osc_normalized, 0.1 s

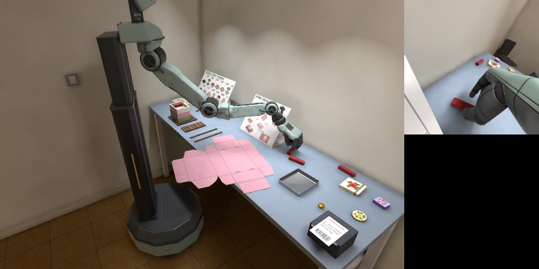R 812 -272 51, 17 12 -98, 58 -82 0, 17, tips 20 31 149, 20 82 150, 8 52 89, -14 48 80. Base. Camera 149 -1343 824, 11 86 -50, 99 -15 -5

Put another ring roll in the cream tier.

[0.001, 0.007, -0.044, 0.000, 0.000, 0.000, 0.70, 0.000, 0.000, 0.000, 0.000, 0.000, 0.000, 0.000, 0.000, 0.000, 0.000, 0.000, 0.000, 0.000, 0.000, 0.000]
